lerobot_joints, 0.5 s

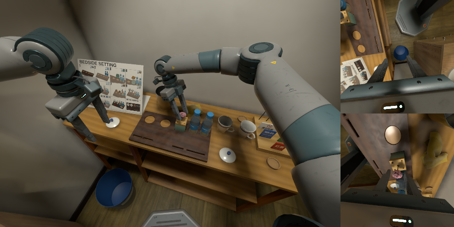R joints 92 12 -107 77 -77 99 16, 597 -100 129, -30 -32 -90, 73 -68 0, 48. L joints 96 50 -79 136 104 -98 156, 421 218 277, 0 0 -100, -93 36 0, 68. Torso joints 730. Base. Camera 135 -4 653, 67 -5 -74, -7 -100 0
{"right_j1.pos": 92.4, "right_j2.pos": 11.8, "right_j3.pos": -107.3, "right_j4.pos": 76.9, "right_j5.pos": -76.6, "right_j6.pos": 98.8, "right_j7.pos": 16.2, "right_grip.pos": 38, "left_j1.pos": 96.2, "left_j2.pos": 50.1, "left_j3.pos": -79.0, "left_j4.pos": 135.8, "left_j5.pos": 104.1, "left_j6.pos": -97.9, "left_j7.pos": 156.0, "left_grip.pos": 53, "t1.pos": 729.5, "forward.pos": 0.0, "left.pos": 0.0, "turn_left.pos": 0.0}

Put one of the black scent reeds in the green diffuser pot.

{"right_j1.pos": 101.7, "right_j2.pos": 19.9, "right_j3.pos": -107.9, "right_j4.pos": 85.2, "right_j5.pos": -72.7, "right_j6.pos": 99.6, "right_j7.pos": 12.7, "right_grip.pos": 38, "left_j1.pos": 96.1, "left_j2.pos": 50.0, "left_j3.pos": -79.0, "left_j4.pos": 135.9, "left_j5.pos": 103.9, "left_j6.pos": -97.9, "left_j7.pos": 156.1, "left_grip.pos": 53, "t1.pos": 730.6, "forward.pos": -0.1, "left.pos": 0.1, "turn_left.pos": 0.0}
